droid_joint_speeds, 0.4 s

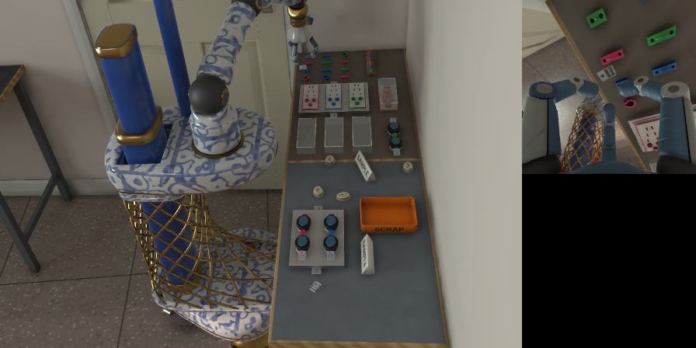R joints -75 63 -12 56 12 62 116, 278 575 804, 0 -1 -100, 61 -79 1, 30, tips 0 -23 132, 20 11 133, -19 11 133. Torso joints 500. Base. Camera 451 -1405 2035, -14 73 -67, 99 10 -11

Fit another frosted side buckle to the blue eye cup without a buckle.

[0.03, 0.21, 0.00, -0.25, 0.01, 0.04, 0.06, 0.79, 0.000, 0.000, 0.000, 0.000, 0.000, 0.000, 0.000, 0.000, 0.000, 0.000, 0.000, 0.000, 0.000]
